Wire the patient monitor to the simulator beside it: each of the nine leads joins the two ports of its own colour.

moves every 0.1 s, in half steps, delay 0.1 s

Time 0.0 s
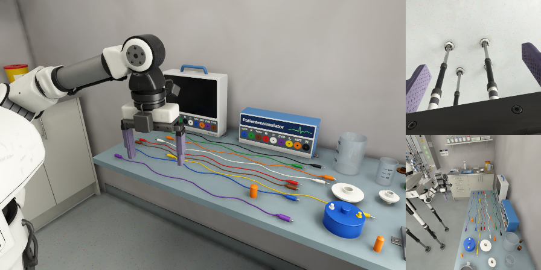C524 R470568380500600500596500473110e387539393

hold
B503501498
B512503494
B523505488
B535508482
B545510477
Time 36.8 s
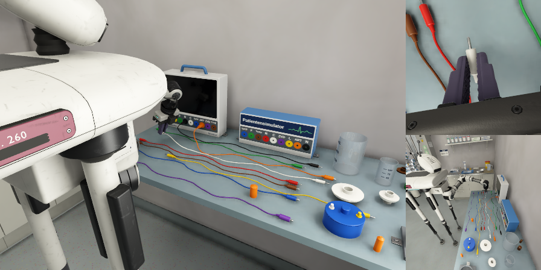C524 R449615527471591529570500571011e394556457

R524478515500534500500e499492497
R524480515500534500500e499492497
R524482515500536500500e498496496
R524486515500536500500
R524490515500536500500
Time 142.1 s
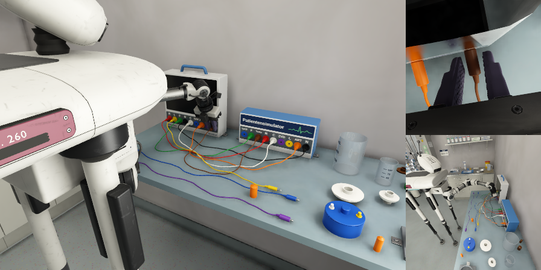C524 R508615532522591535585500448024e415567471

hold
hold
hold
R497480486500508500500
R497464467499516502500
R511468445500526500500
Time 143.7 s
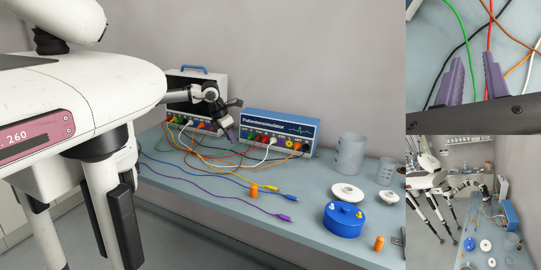C524 R529609483539591511526500403024e417567471

R541502415500536500500
R541500415500538500500e543504510
R541500415499538502500e546498510
R540500414497538501500e549502509
R540500414498536499500
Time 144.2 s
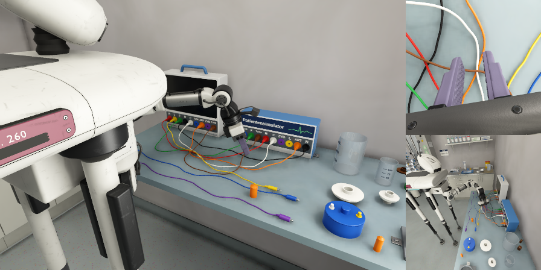C524 R540610460540592496491500400024e429568474

R540504414500536500500
R540510417500538500500
R538522420500536500500e561516505
R534536427500532500500e553514502
R525538440498526499500
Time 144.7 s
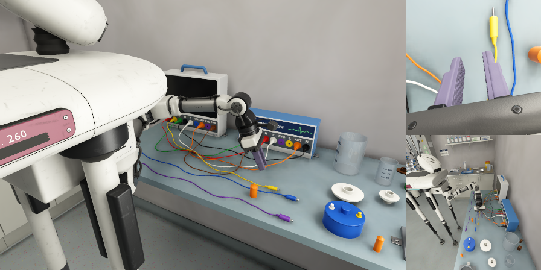C524 R550613439537592485461500408024e442571475

R518534457498518499500
R509520478500510500500
hold
R500500500
hold
R503502499
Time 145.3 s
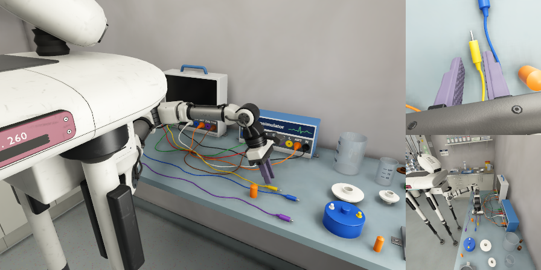C524 R553619431535592480450500413024e449575475

R509510496
R513518494
R510520495
R506520499
R502520501
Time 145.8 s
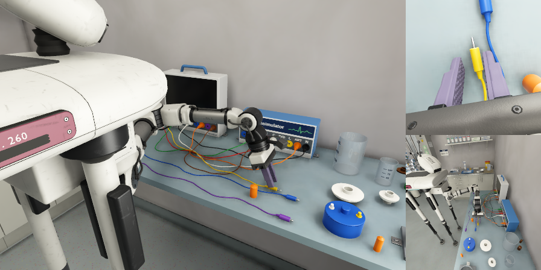C524 R555623430535592480450500413024e452577475

R500520500
hold
hold
R500500500
R500500500500500500476
hold
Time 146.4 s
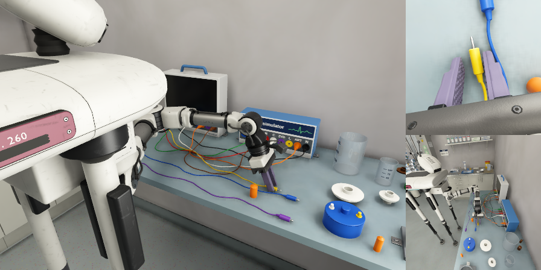C524 R555626430535592480450500413024e452579475

hold
hold
hold
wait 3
R501472503500490500500e498476499
R505446508500480500500e499456497
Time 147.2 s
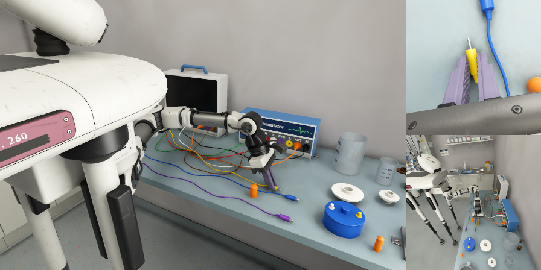C524 R555625430535592480451500413011e452577475

R511444521500472500500
R519456533500466500500
R523464543500464500500
R523470543501462498500
R525478544501462498500e509470494
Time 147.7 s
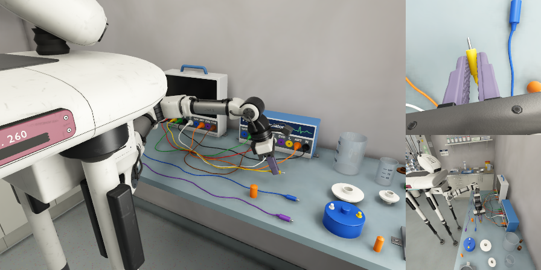C524 R560613438539592491479500402011e453567474

R524484545500462500500
R524492545500462500500
R522498544501462498500
R522500544501462498500
R522498544502462501500e521480492
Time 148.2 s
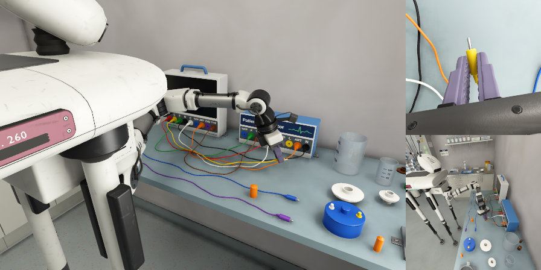C524 R566610451540591506515500401011e457562473

R522500544502462501500e522476490
R522500544500462500500
R520500543500462500500
R520500543501464498500
R520502543501464498500
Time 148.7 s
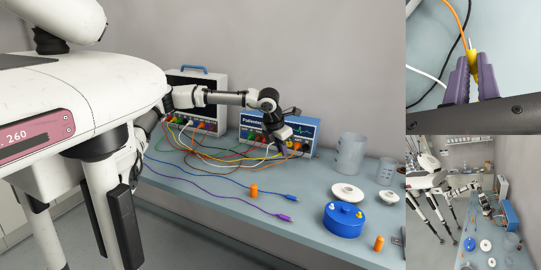C524 R571610462535592518546500411011e463559471

R519506545500462500500
R520512543500462500500e536494487
R520520543502462501500
R520520540503466499500
R519520538501470498500
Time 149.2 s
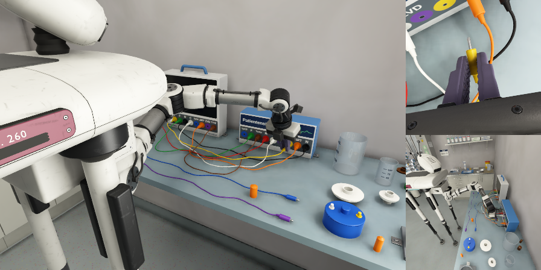C524 R577613475525592531577501436011e474559467

R516512536500478500500
R515504528500486500500
R511502516500492500500
hold
hold
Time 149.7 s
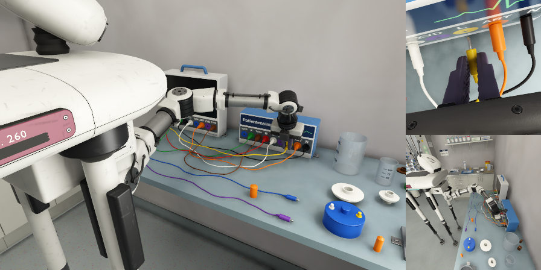C524 R581616482520592535586500448011e479561465

hold
R501498503
R501498506
R504498509
R505498510
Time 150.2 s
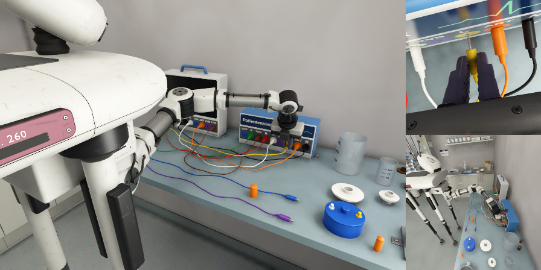C524 R581615483520592535586501448011e480562465

R509500512e508496495
R511500516500498500500
R513500520
R514500523
R512500519
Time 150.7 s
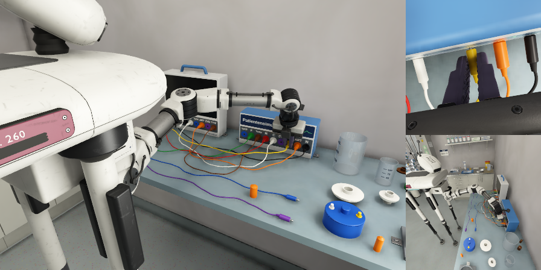C524 R583615487519592534586501449011e482562464

R508500514
R503500507
R500500500
R498500499
hold
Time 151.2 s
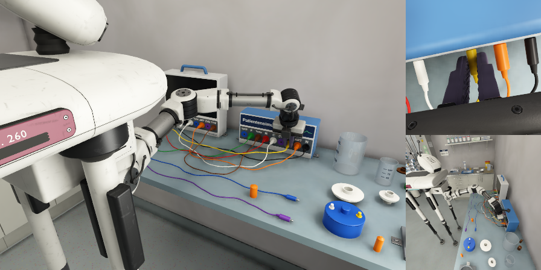C524 R583615487520592534586500449011e482562465

hold
R498500499500500500513
hold
hold
hold
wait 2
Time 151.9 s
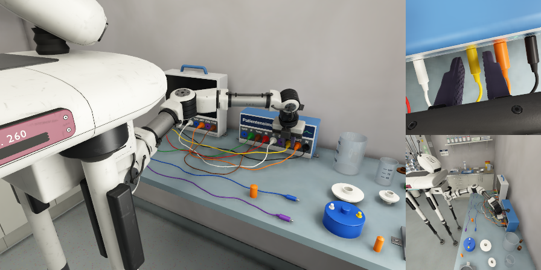C524 R583615486520592534586500449024e481562465

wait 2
R494480487500508500500
R487462471500518500500
R484470457500528500500e469478509
R486488447500534500500e468488510
R487498445500538500500e469498511
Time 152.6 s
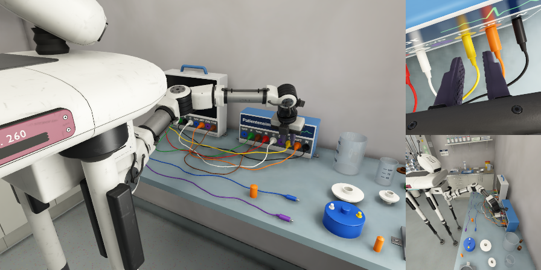C524 R580610479525592531577500436024e475558466

R487500445499538502500e472502511
R487500445499538502500e475502510
R487502445498538499500e475504510
R487502445498538499500
R487502445499538502500
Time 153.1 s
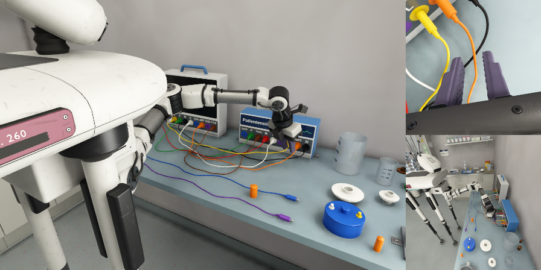C524 R577610464535591520549500413024e468559469

R486500444499538502500
R486500444500536500500
R486500444500536500500e485504505
R486502444500538500500
R486500444500538500500
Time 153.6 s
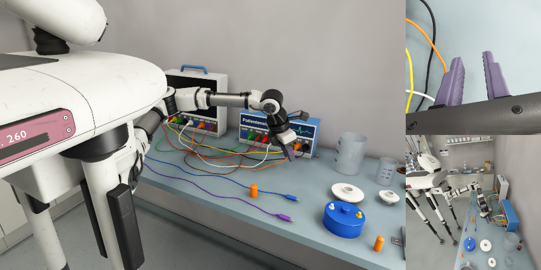C524 R573610448540592507515501401024e464562471

R486500444497538501500
R486502444497538501500
R484504443500538500500e499508502
R484510443500536500500
R483518444499536502500
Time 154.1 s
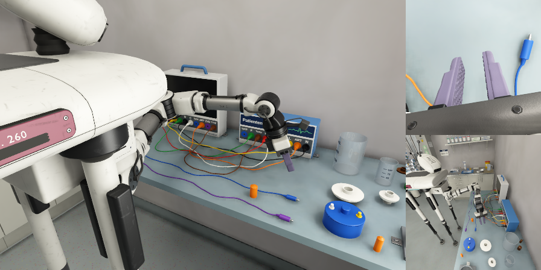C524 R569610433540591492479501402024e463566472

R483530444499538502500
R484536446500536500500
R487532457500530500500
R491526469500520500500e503518502
R495514485498510499500e503506499
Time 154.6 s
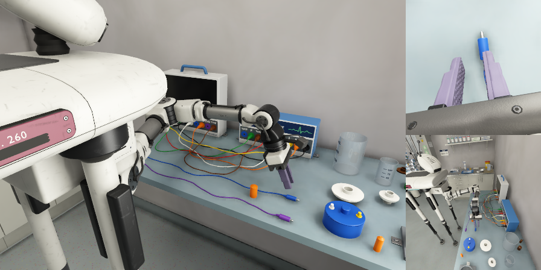C524 R565618419535592480450500413024e466573473

R498504496
hold
hold
R506510494
R512520489
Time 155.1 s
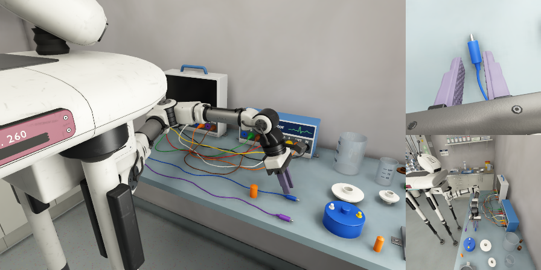C524 R564619418535591479448500415024e465573473

R511524490
R507520497
R503518499500498500500
R500518500
hold
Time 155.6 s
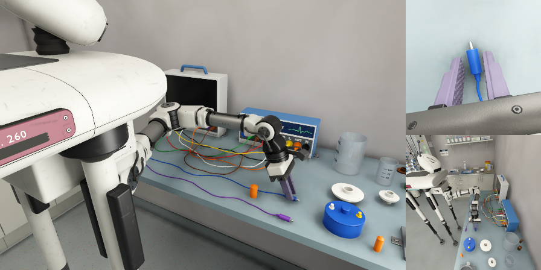C524 R567625416535591479449500414024e468577472

hold
R500500500
R500500500500500500476
hold
hold
hold
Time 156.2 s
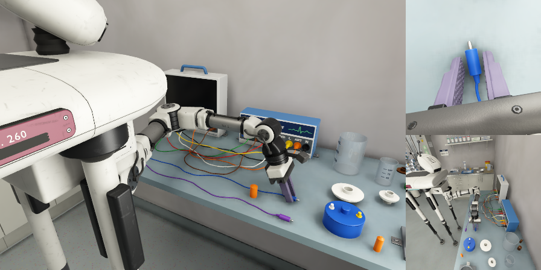C524 R566626416535591479449500414017e468577472

hold
hold
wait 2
R500472500500496500500
R501444503500490500500e503462495
R496426514502484501500e493446496
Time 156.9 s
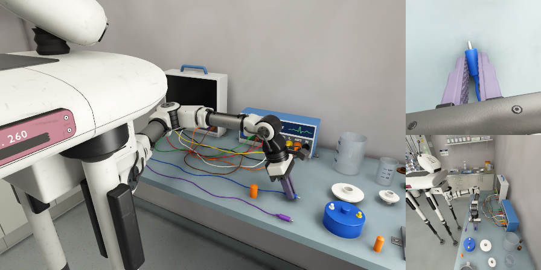C524 R567620417536591480452500412013e468573472

R491420530500478500500e483450497
R484428552500470500500e463460503
R479444572500464500500e452468505
R476468580500462500500e449478506
R475488581500462500500e446486507
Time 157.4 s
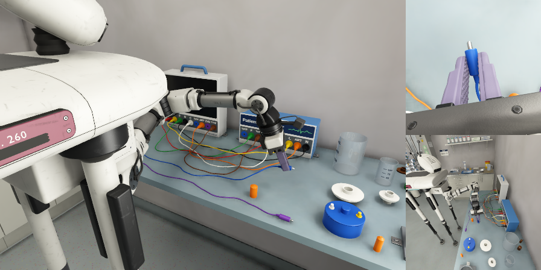C524 R562603432540591491479500402013e458563473

R474500580500464500500e450488504
R474504580500464500500e451488503
R474506580500462500500
R474508580500462500500
R474508580502462501500
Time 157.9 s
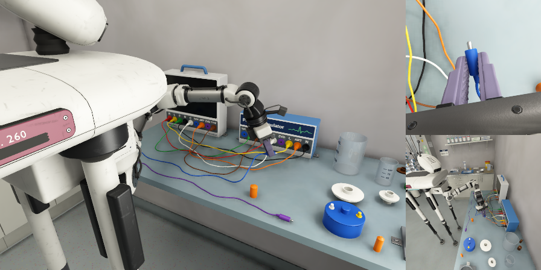C524 R555604454540591505514500401013e445561473

R475508578502462501500
R474506580501462498500e469490497
R472506579501464498500e472490496
R472506579502464501500e476492497
R472508579500462500500e483494497
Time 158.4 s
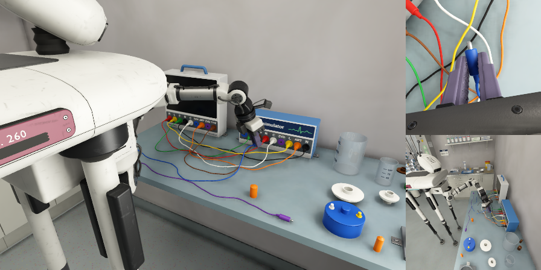C524 R547606475536591519548500412013e437559473

R472508579500462500500
R472508579500464500500
R472516579502462501500
R473526577502464501500e497502501
R478532569500468500500e499506502
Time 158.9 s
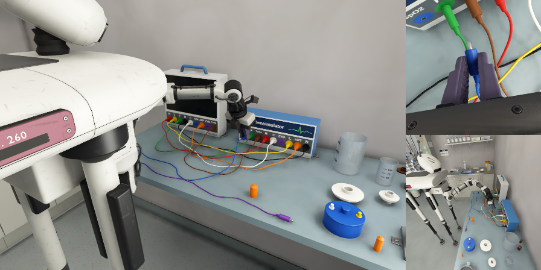C524 R539611497526592531575500434013e434559473

R485532559501472498500
R499522544503480499500
R508508533502488501500
R506500518500492500500
R502500504
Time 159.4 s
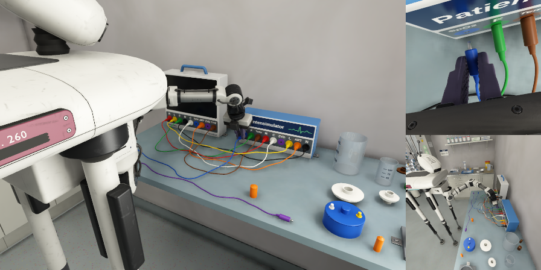C524 R538615508521591535586500448013e438562474

hold
hold
R505500503499502502500
R507500507
R506500509497500501500
R505500510
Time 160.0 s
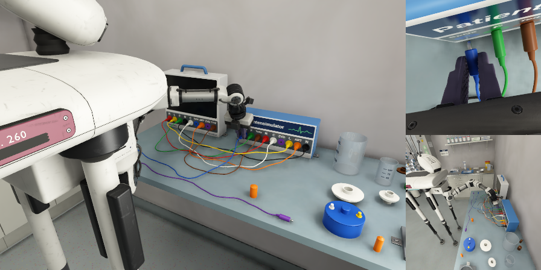C524 R539616509520592534585500448013e439562474

R507500511500500500500
R509500512
R511500516
R513500520e510498499
R511500516
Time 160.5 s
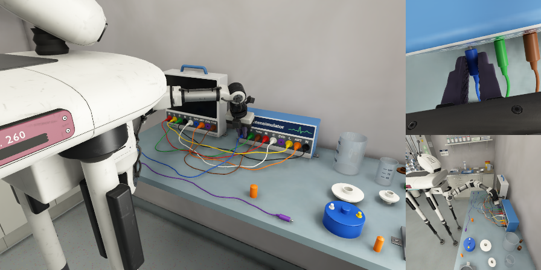C524 R541616512520592533585500448013e441563474

hold
R504500505
R501500498
R499500497
hold
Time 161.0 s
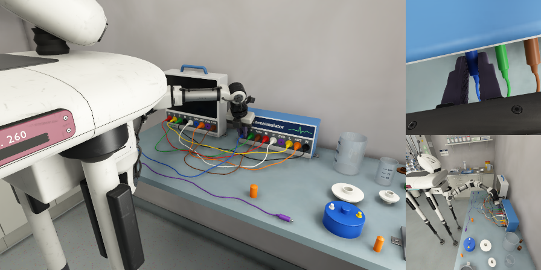C524 R541616512520592534586500448013e441562474

hold
R499500497500500500511
hold
hold
hold
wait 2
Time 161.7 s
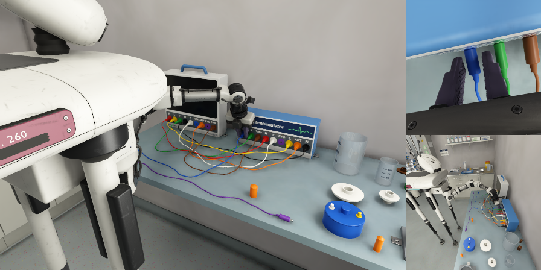C524 R541616512520592534585500448024e441562474

hold
hold
R489480491500494500500
R476464482500484500500
R447468486500476500500e464466489
R422484494500468500500
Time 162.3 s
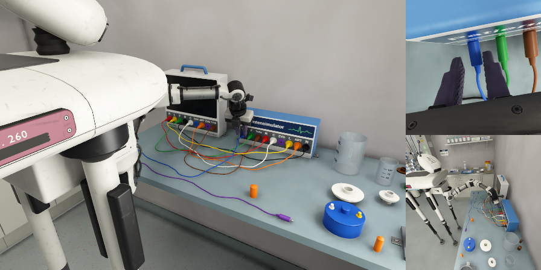C524 R537611509518592536589500455024e437558473

R407496498500464500500
R404500499500464500500
R401500500500466500500e432484481
R401498500500466500500e432480477
R401500500500464500500e438484475
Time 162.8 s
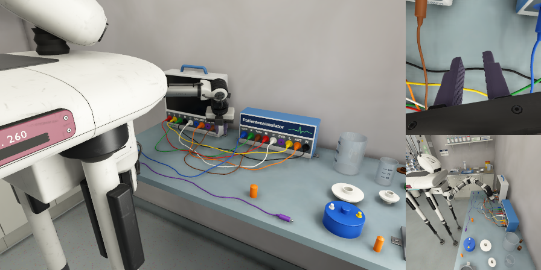C524 R511610509506592540599500486024e418553468

R401502500500464500500e439494476
R401500500499464502500e436520481
R401500500499464502500e439524481
R402500498500464500500e441508473
R402500498502464501500e443496467
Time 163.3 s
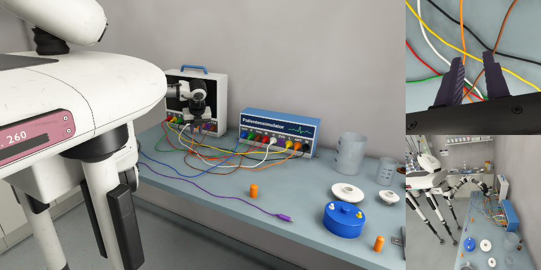C524 R484610508492592539598500520024e400555461

R402500498500466500500e445494463
R402500498499466502500
R401500497499464502500
R403500496500464500500
R403500496500464500500e454494457
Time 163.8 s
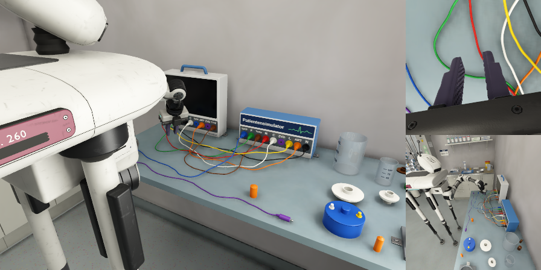C524 R457610508479592535586500552024e385555451

R402500498500464500500e458492455
R402504498501464503500e460500458
R406512496501466503500e463504461
R413526495500470500500e466510464
R424538497500472500500e472518473
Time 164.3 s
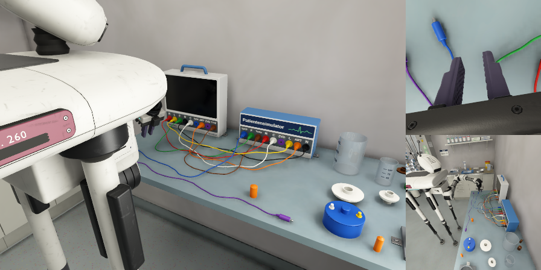C524 R433611507469591527566500575024e376555441

R440540498500478500500e479518480
R459534498500484500500
R478520498
hold
hold
